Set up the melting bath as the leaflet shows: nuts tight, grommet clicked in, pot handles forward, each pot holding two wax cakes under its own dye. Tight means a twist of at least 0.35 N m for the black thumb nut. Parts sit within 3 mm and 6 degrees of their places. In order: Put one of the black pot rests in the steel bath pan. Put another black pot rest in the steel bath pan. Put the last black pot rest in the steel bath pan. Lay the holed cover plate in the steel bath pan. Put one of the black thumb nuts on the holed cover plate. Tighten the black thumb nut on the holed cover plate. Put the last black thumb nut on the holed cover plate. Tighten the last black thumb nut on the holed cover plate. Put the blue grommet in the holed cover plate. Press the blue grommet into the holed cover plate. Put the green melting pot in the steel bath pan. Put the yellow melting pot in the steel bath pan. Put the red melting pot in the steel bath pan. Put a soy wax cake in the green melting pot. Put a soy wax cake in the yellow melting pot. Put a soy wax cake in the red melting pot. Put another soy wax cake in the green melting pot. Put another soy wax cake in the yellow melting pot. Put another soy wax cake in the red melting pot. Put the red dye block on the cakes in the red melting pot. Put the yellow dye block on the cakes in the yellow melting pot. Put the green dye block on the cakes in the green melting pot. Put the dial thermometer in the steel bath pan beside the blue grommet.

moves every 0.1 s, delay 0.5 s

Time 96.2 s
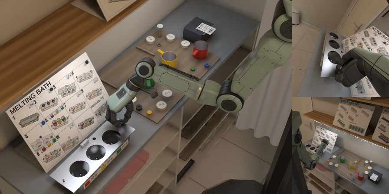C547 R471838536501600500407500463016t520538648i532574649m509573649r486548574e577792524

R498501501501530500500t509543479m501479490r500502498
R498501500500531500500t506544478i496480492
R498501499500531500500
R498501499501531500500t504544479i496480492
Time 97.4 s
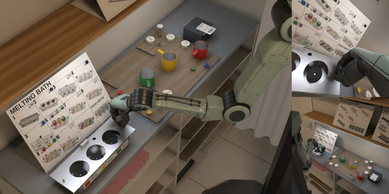C547 R471838536499600500448500586015t521539648i531573649m508573649r486552567e576792513

R499501501500503500500
R498501501500516500500t503542480m498481490
R498501501500529500500
R498501501500534499500
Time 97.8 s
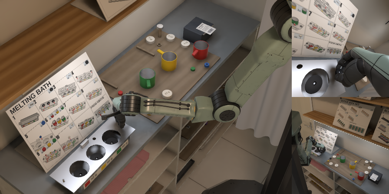C547 R471838535500600500479499598015t521539648i532573649m507573649r486552567e567789511

R499501501500535499500
R500501502499535499500t506542479m501479490
R501500502499532499500t508543479i495480492m501478489
R502500501500519499500
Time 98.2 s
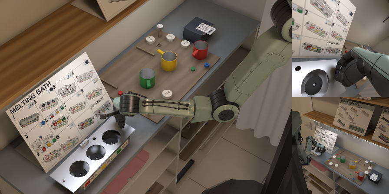C547 R471838535499600500489500599015t521539648i532573649m508573649r486552567e565788511

hold
Rt510544478i496480491
hold
Rt507533486i497485494m503483492
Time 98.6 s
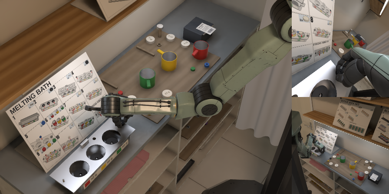C547 R470838535499600500539500592014t517540648i532572649m505574649r486552567e548778510

Rt502510497i500495498m501495498
Rt499500500i501500500m499500500
Rt499500500m498500500
R502501500500497500500t499500500i499501500m499501500
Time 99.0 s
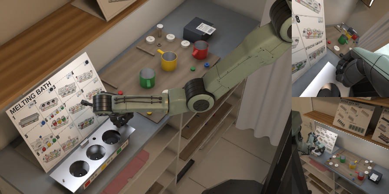C547 R470838536500600500553500585014t516540648i530572649m504573649r486552567e543775511

R501501500500483500500i499501500m500501500
R502501500500468500500t500498499i499504500m500504500
R502500500500461500500t501492499i500509500m501509500r500498504
R501500500500458500500t502488500i500514501m503512501r500498506
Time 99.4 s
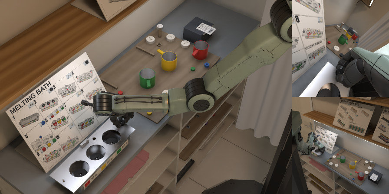C547 R470838536500600500553500585017t517538648i531573649m505574649r486552567e543775511

R500500500500458500500t503490501i500510501m503508501r500499506
R501500501500460501500t502496501i500503501m503503500r500499507
R501500501500461501500t501500501r500499506
R501500500501462501500t500502500r500498505
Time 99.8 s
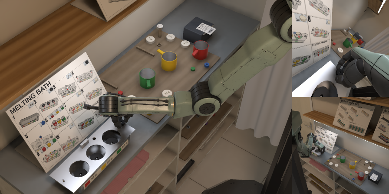C547 R470839536500600500531500595020t516536648i531575649m504576649r486552567e551780510

R500499500501465501500m501500500r500499503
R500500501500466501500
R500500501499468501500
R500500501499469501500
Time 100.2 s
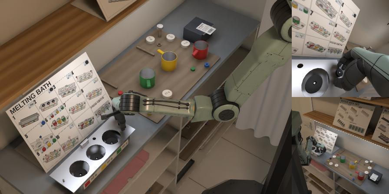C547 R471839536501600499470501595043t519525648i531587650m507586650r486550574e569790512

R500500500500470501500
R500499500500471501500
R500499501500471500500
R500500501500471500500
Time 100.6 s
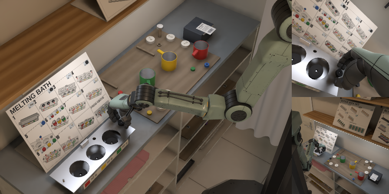C547 R471839536501600500425500566040t519527648i531586650m508586650r486548579e581794515

R500500501499471500500
R500499501499481501500
R500499500499493500500
hold
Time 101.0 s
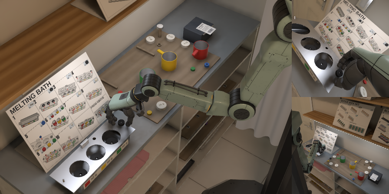C547 R471839535500600500403500526040t519527648i531586650m508586650r486548579e585794518

R500500500500500500500
hold
R500500500
hold
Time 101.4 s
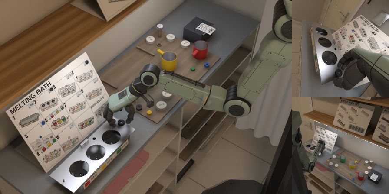C547 R471838536500600500401500488040t519527648i531586650m508586650r486548579e582794521

hold
Ri500498500m500499500
Rt500504500i500494500m500496500
Rt500507500i500491500m500492500
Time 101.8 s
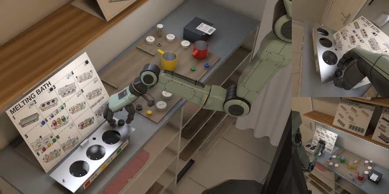C547 R471838536500600500401500486040t519527648i531586650m508586650r486548579e582794521

Rt500510500i500489500m500490500
Rt500511500i500494499m500489500
Rt500503500i500494499m500495500
Rt501500500i500498500
Rt502515496i499491498m499494497r500500499
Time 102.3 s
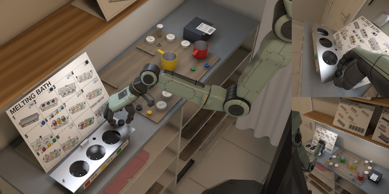C547 R471838536500600500401500487035t519528648i531582650m508584650r486548579e582794521

Rt504535486i497482493m499485492r500500497
Rt506547478i496477490m499480489r500500496
R500500500500501500500t507548476i496476489m499480489
R500500500500510500500t508548475i495475489m498479489r500500497
R500499500500522500500i495475489r500500497
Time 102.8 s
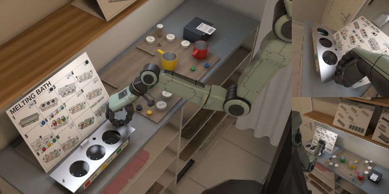C547 R471838536500600500401500487022t519533649i531574650m508574650r486548579e582794521

R500499500500529500500t509546476i495476489r500500497
R500499502501531500500t512546477r500501497
R499499501501530500500t512543479i494477490m503482491r500501497
R498499501501530500500t512540482i494478491m503484492r500501497
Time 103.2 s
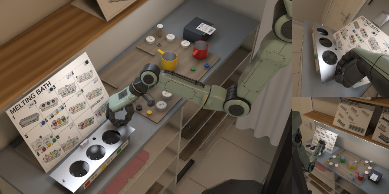C547 R471839536500600500401500489016t518537648i532572650m509572649r486548576e582794521

R498499501501531500500t513538483i494480492r500501497
R499499502501532500500t515536484i495482492
R500499502500534500500t518533486i495485493m500483492r500501498
R500499502500536499500t519530488i496487494m500484493r500502499
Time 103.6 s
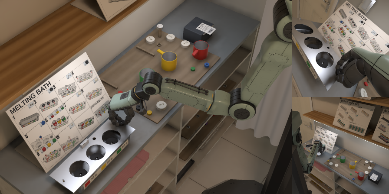C547 R471839535500600500405500531013t514539647i533571649m504571648r486549572e585795518

R501499502500538499500
R501499502500538499500t520530489
R502499502501527499500t521531488m500482492
Rt522533486i495486494m500480491
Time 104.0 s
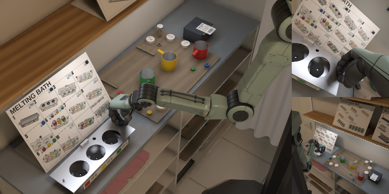C547 R471839535499600500428500570012t509540646i532568649m507574649r486550568e582794515

hold
R503499503499502499500t523535485i495485494
Rt524536484i496484493m500479490
Rt519531488i496486494m500482492
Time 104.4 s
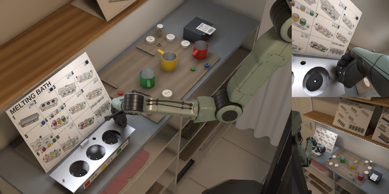C547 R470839535499600500473500596012t509540646i532567648m507575649r486552568e570790512

R503498502t510513497i498494498m500492497
Rt499500500i499500500m499500500
Rt500499500i499501500m499500500
R503499502500500500500i499502500m499500500
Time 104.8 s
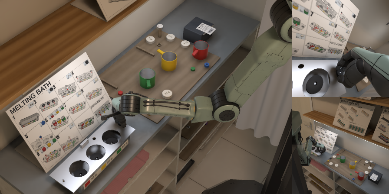C547 R470839535500600500477500597013t510540646i531568649m507575649r486552568e567789511

R503500502500488500500t501500500m500501500
R503500502500472499500t501499500i500503500m500502500
R503500502500465499500t503494500i500508500m501507500r500499502
R503500502500465500500t507490501i500514500m501510500r500497507
R501500501500465501500t509489501i500517500m501509500r500497508
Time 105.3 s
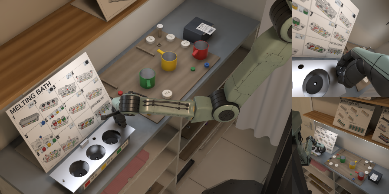C547 R470838535500600500478500598016t508538647i532569649m507576650r486552568e567789511

R500501500499467501500t507494501i499509500m500505500r500498508
R500501500499469501500t503499501i499502501m500501500r500499505
R501500500500470501500m500498500r500500504
R500499500500473501500r500500502
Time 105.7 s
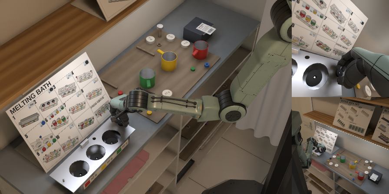C547 R471838536501600500447500585022t510535647i532573649m507579650r486552568e575792513

R500499500500484500500t501501500m500499500
hold
hold
hold
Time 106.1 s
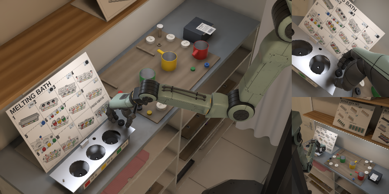C547 R471839536500600500413500549043t519525648i531587649m508587650r486549577e584794516

hold
hold
hold
Ri500499500
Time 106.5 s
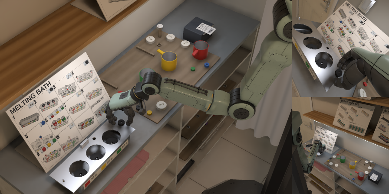C547 R471838536500600501403500526040t519527649i531586650m508586650r486549579e585794518

Rt500504500i500495500m500497500
Rt500507500i500492500m500493500
Rt500510500i500489500m500490500
Rt500511500i500494500m500489500
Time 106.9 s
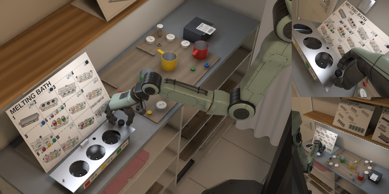C547 R471838536500600500403500526040t520527649i531586650m508586650r486549579e585795518

Rt500506500i500494500m500495500
Rt500498500i500498500m500495500
Rt501512497i499492498m500495498
Rt503532488i498484494m499486494r500500497
Rt506549476i496476489m499479488
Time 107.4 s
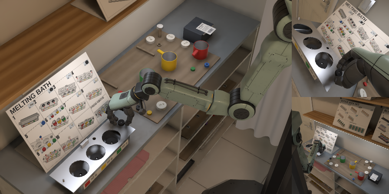C547 R471838536500600500403500526027t520533649i531578650m508579650r486549579e585795518

Rt507551473i496475489m499478488r500500496
R500500500500507501500i495474489m499477488r500500497
R500500500500519500500r500500497
R500500499500527500500t507548476i495476490r500500497
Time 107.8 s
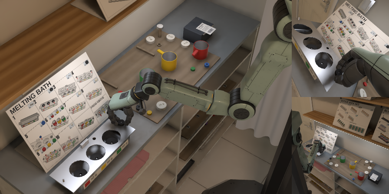C547 R471838536500600500403500526020t520535649i531574651m508573650r486549579e585795518

R500501500500531500500t508543480i497476491m495479490r500501497
R500501500500532500500t510537484i498480492m495482491r500501497
R500501500500534499500t512531489i497486495m496485493r500501497
R501500501500535499500t516523493i498490497m498488495r500501497
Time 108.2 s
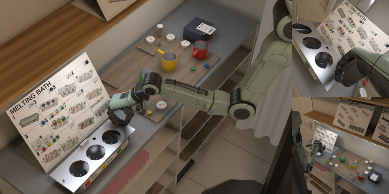C547 R471838536500600500405500530016t520538648i532572650m511573649r486549575e585795517

R502500502501524499500t519522494i498492497m498487495r500501497
R501500501501510499500t521521494m498486494r500501498
Rt521523493i497491496r500501499
Rt522527491i497489496m500486494
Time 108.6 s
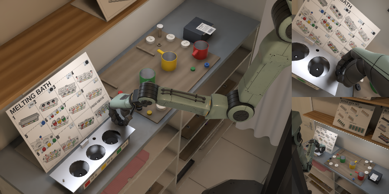C547 R471838535499600500427500568015t511539648i531571650m509574650r486549571e581794515

Rt518527491i497488496
R501499501t508511498i498495499m500494498
R500499501499501500500t499500500i499500500m499500500
R500499501t500499500i499501500m499501500
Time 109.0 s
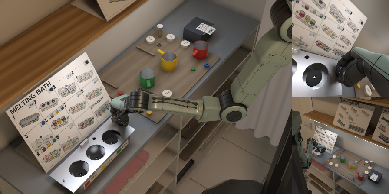C547 R471839535500600501454499589014t509539647i532571650m507574650r486551568e575792513

R501498501t501499500
R501492501t502499500i500501500m500501500
R500486500t502498500i500502500m500503500
R500483500t503494500i499506499m500506500r500499502
R500484500t506492501i499510500m501509500r500499506
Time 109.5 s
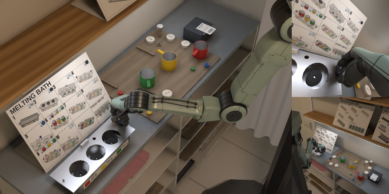C547 R471839536500600500454500589015t508538647i532571650m508574650r486551568e574792513

R500490500t507491501i499510500m501509500r500499506
Rt506495501m501505500r500499507
Rt504497500r500499506
Rr500498505
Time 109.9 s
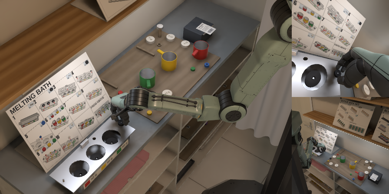C547 R471835536500600500454500589019t509536647i532574650m507576650r486551568e574792513

Rt502500500r500499503
R500499500
Rr500500501e498503500
Re498507500
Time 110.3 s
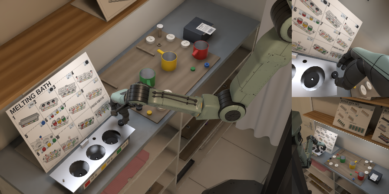C547 R471831536500600500454500589039t516527648i531585650m508586650r486550574e573791513

Re497510500
R500499500e496513500
Re495515499
Re494516499
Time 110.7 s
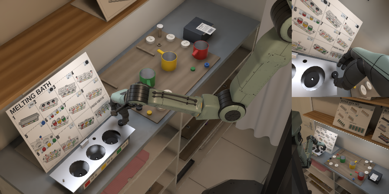C547 R471831536500600500454500589040t519527648i531585650m508586650r486548579e573791513

Re493517499
Re493518499
Re492517499
R500500500e492517499
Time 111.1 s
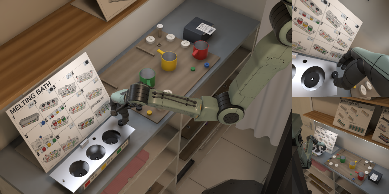C547 R471831536500600500454500589039t519527648i531585650m508586650r486548580e572795513

Re492516499
Re493514499
Re494511499
R500501500e495509500
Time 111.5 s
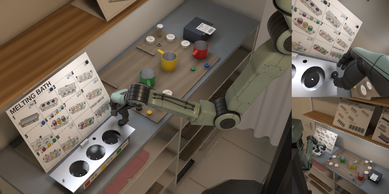C547 R471831536500600500454500589039t519527648i531585650m508586650r486548580e570803513

Re496507500
hold
hold
hold
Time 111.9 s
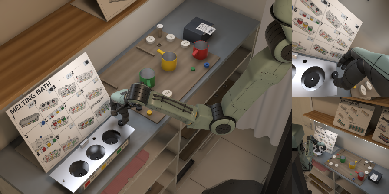C547 R471831536500600500454500589039t519527648i531585650m508586650r486548580e567810513

hold
R502501504500496500500t500501500i500499500m500499500
R505500509500491500500
R507500513500486500500
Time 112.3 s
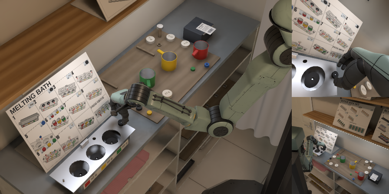C547 R471831536500600500454500589039t519527648i531585650m508586650r486548580e565813513

R509500515500484500500
R509500516500483500500
R509500516500482501500
R509500516500482501500
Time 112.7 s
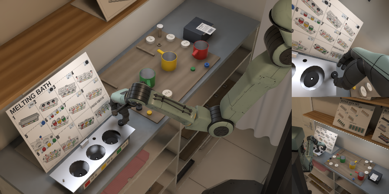C547 R472831537500600500450500587039t519527648i531585650m508585650r486548580e566813513

R509501516500483500500
R509501516500483500500
R508500517500483500500
R508500517500483500500
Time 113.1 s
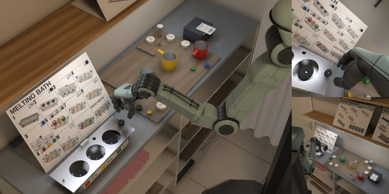C547 R475831543500600500430500572038t519528648i531584650m508585650r486548580e573816517

R509501516500483500500
R510501516500483500500
R509501516500482500500
R508501516500482500500
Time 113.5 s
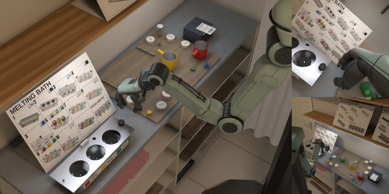C547 R479831550500600500414500550038t519528648i531584650m508585650r486548580e579818520

R509502516500483500500
R509502516500483500500
R508502516500484500500
R506503513500487500500
